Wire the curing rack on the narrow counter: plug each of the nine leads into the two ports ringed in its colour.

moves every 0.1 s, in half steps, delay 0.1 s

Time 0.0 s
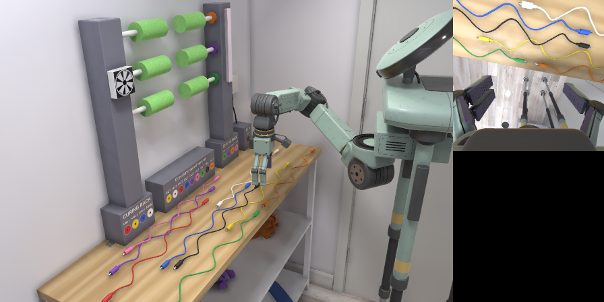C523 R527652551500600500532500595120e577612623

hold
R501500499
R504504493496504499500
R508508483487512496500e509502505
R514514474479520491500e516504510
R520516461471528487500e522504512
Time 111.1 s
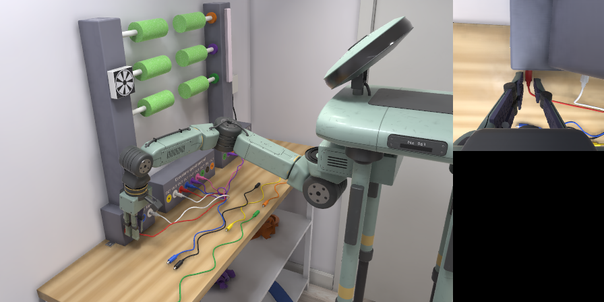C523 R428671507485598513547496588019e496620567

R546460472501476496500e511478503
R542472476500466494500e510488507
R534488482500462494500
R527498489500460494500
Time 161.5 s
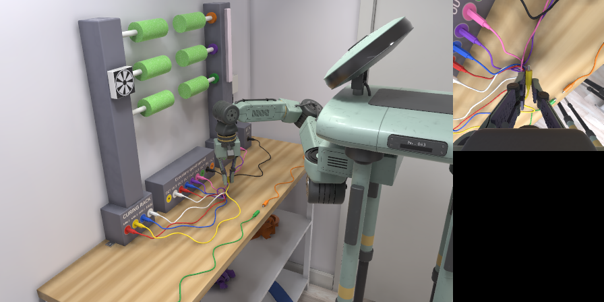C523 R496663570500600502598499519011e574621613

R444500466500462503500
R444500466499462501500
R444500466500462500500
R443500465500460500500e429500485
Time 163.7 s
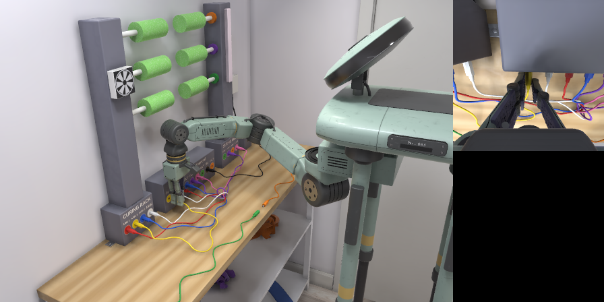C523 R455672552498600501548500588011e527630603

R492498506
R490500504
R490500504501500501500
R490500504
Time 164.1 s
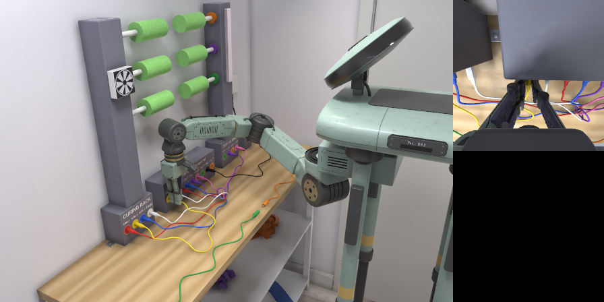C523 R453671553498600501548500588011e527629603

R489500506502500504500
R489500506
R487500507502500504500
R486500509
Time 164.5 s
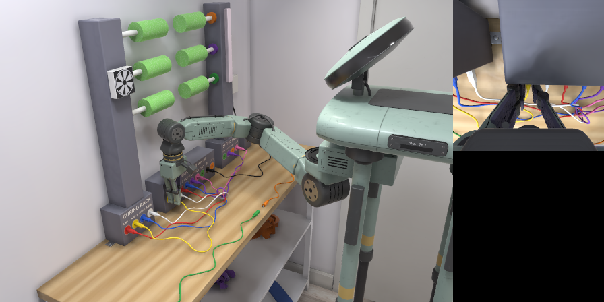C523 R452672554498600502547500588011e526629602

R486500509502500504500
R487500507
hold
R489500506
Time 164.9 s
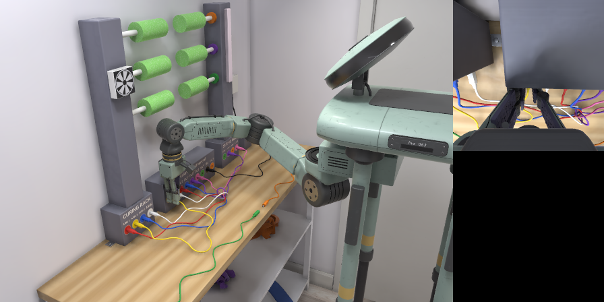C523 R451672554498600502547500588011e526630602

R494500503
R499498501501502501500
R503498500500500500500
R504498498
hold
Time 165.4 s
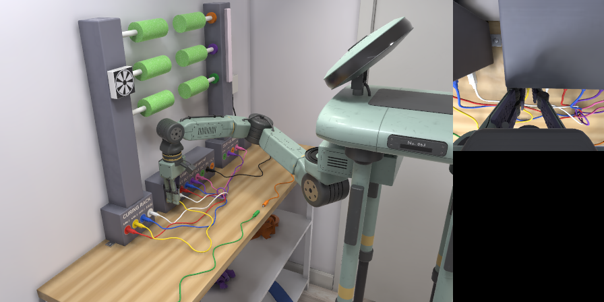C523 R451672554498600502547499588011e526630602

hold
R500500500
hold
hold
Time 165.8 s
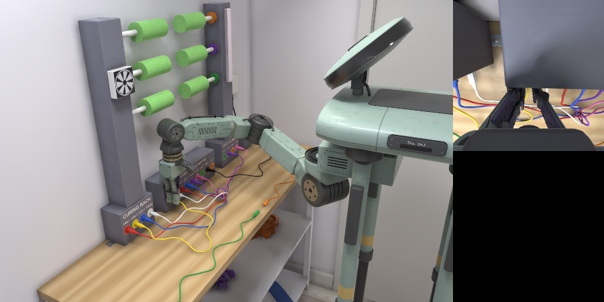C523 R451672554497600502547500588011e526630603

hold
R501500499500500500510
R501500499500500500508
hold
hold
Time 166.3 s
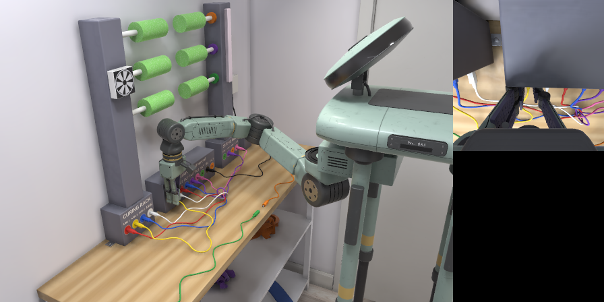C523 R451672554497600502547500588018e526630603

R503496500
R514484494
R527470487499498499500e513478501
R541458483499488499500e527454501
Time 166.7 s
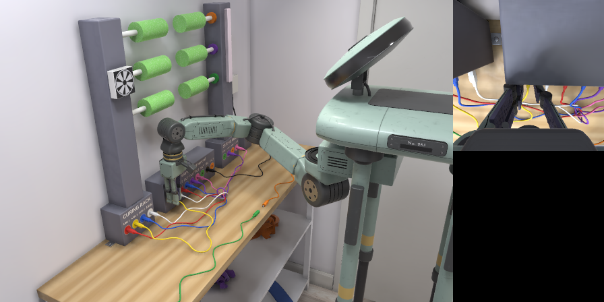C523 R452670554497600502547500588019e527629603

R549458489501476499500e537454505
R552472500501466499500e541478515
R551488513499462499500
R550498523499460499500
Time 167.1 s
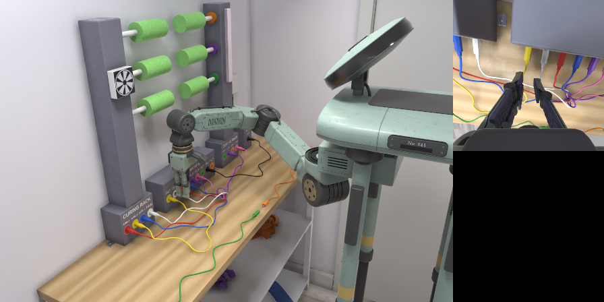C523 R462663552497600502534499594019e533622604

R552502524499460499500e553502523
R553502526501458499500e560488518
R552500527501458499500e557498518
R552500527500458497500e556502517
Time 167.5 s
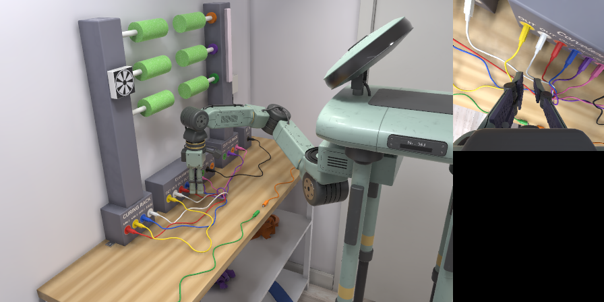C523 R472663556497600501506499600019e544623609

R549502527499462499500e560494513
R550502526500462500500e560498513
R553502526501460499500e556510514
R550502526500458497500e561498508
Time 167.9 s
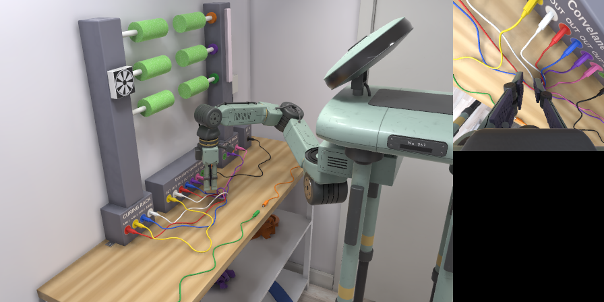C523 R482663562497600500477499597019e556623612

R550502526500458497500e562500507
R550500526499460499500e562502504
R552502527500460500500e566498500
R552502527501460499500e562504501
